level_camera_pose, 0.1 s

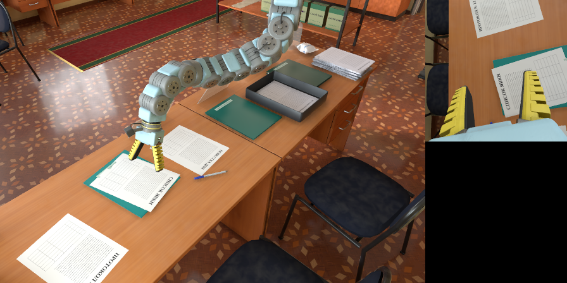R -238 771 772, -20 91 -36, -87 0 49, 88. Base. Camera 1712, -1 65 76, 100 1 0
R440693443480591464413500549088 B500500500

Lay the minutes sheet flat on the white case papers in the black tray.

R440693443480591464413500550088 B557500500
